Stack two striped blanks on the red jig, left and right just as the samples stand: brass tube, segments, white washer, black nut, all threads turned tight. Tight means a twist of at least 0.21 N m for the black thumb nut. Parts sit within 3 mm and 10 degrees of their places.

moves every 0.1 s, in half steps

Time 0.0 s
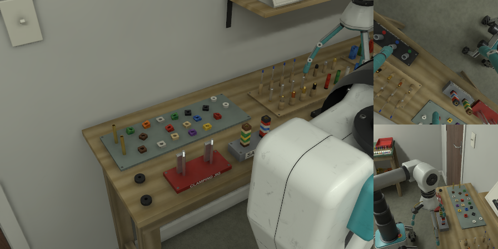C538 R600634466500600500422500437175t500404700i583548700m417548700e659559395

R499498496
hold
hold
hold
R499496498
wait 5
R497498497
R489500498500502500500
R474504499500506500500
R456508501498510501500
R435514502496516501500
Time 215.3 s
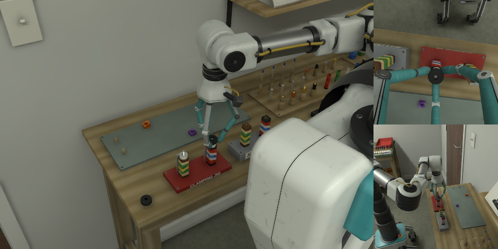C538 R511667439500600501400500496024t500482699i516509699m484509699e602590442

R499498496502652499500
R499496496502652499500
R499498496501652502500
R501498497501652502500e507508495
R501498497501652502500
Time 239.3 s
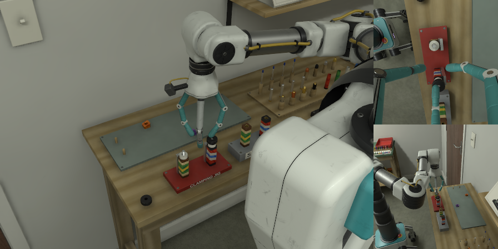C538 R501660432500600501503499600043t500472700i525514699m476514699e593595443

R418500436500396500500
R417500434500394500500
R417500434500394500500
R415500435500394500500e408500503
R415500435500394500500e409496500
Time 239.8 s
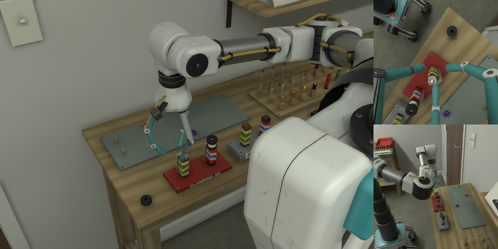C538 R484660420500600500435500576043t500472700i525514699m476514699e573598444

R418500436500394500500
R420502435500392500500
R423506438498392501500
R434522447498394501500
R450540460498394501500
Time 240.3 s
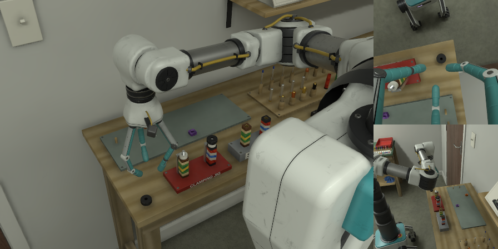C538 R469662408500600500401500513043t500472700i525514699m476514699e555597443

R470564475501394502500
R485580486501396502500e491516493
R495580493501408502500
R499568496500426500500
R499544498500452500500
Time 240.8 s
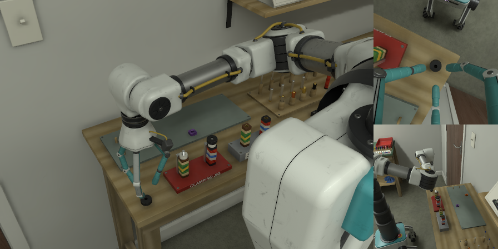C538 R466677406500600500413500451043t500472700i525514699m476514699e551600441

hold
hold
hold
hold
R501502497
R501514496
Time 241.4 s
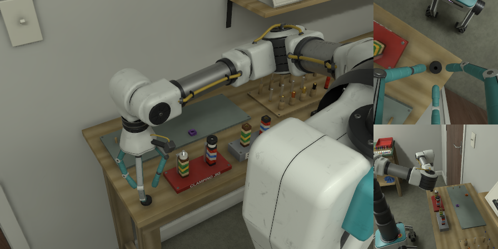C538 R466679406500600500416500445043t500472700i525514699m476514699e551601441

R501528496
R501540496
R501544497
R501540497
R501532497
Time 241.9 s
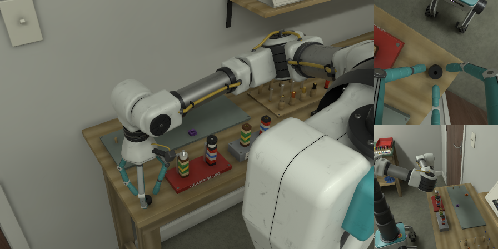C538 R467686406500600500416500445043t500472700i525514699m476514699e551605439

R499520498
hold
hold
hold
hold
Rt500506500i496498500m505497500
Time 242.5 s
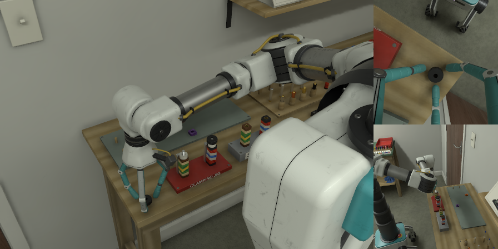C538 R467689406500600500416500445043t500472700i525514699m476514699e551606439

Rt500511500i491495500m509495500
Rt500511500i491495501m510494500
Rt500505500i497498500m504498500
Rt500502499i498499499m502499499
Rt500506497i493496497m507496497
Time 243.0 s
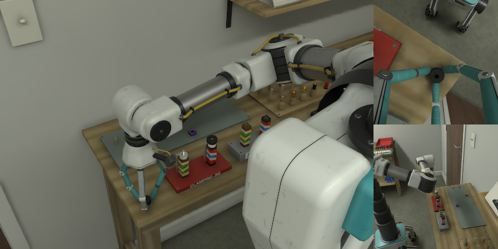C538 R467689406500600500416500445026t500482700i518511699m483510700e551606439

Rt500509497i489494496m511493496
hold
R499486496i490494497
R499468496t500507498
R499440496
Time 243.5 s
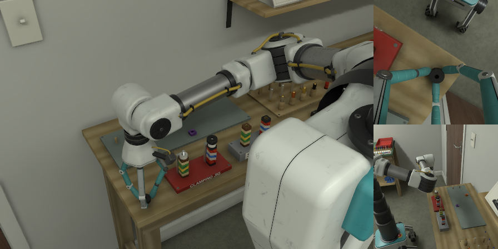C538 R467686406500600500416500445024t500483699i517510699m484510699e551605439

R499412498
R504392501
R511382507e512440523
R517394513500484500500e519438523
R521420518500454500500
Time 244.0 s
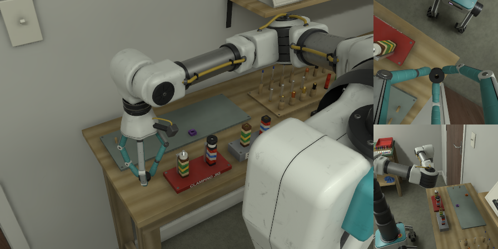C538 R468666408500600500418500442024t500483699i517510699m484510699e552596443

R526450520500426500500
R529470522499406498500
R530482523499398498500
R533488527499396498500
R536492530500394500500
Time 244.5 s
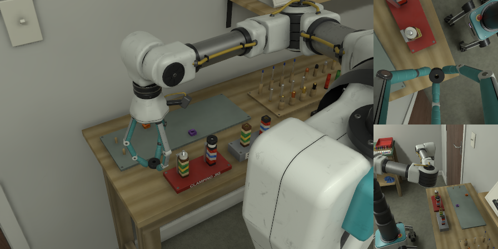C538 R474661413500600499469499405024t500483699i517510699m484510699e559589445

R539496531500394500500
R541498532500394500500
R541498532500394500500e554478508
R539498533500394500500e551476507
R539498533500392500500
